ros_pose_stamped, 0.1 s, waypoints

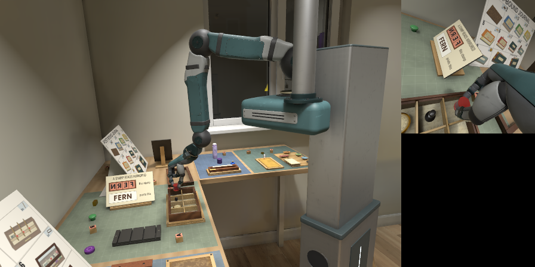R 457 263 75, -5 16 -98, 95 30 0, 10, tips 15 29 124, 15 64 125, 6 44 67. Base. Camera -399 738 503, 79 -57 -21, -60 -80 -5
pose: {position: {x: 0.4565, y: 0.2628, z: 0.0750}, orientation: {x: -0.587, y: -0.805, z: -0.051, w: 0.070}}
gripper: {position: 0.0104}
thumb: {thumb_x: 0.0151, thumb_y: 0.0287, thumb_z: 0.1243}
index: {index_x: 0.0151, index_y: 0.0636, index_z: 0.1254}
middle: {middle_x: 0.0064, middle_y: 0.0445, middle_z: 0.0670}
base: {forward: 0.0000, left: 0.0000, turn_left: 0.000}

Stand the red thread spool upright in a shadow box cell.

pose: {position: {x: 0.4564, y: 0.2629, z: 0.0639}, orientation: {x: -0.594, y: -0.800, z: -0.053, w: 0.069}}
gripper: {position: 0.0000}
thumb: {thumb_x: 0.0154, thumb_y: 0.0339, thumb_z: 0.1230}
index: {index_x: 0.0162, index_y: 0.0593, index_z: 0.1244}
middle: {middle_x: 0.0063, middle_y: 0.0445, middle_z: 0.0668}
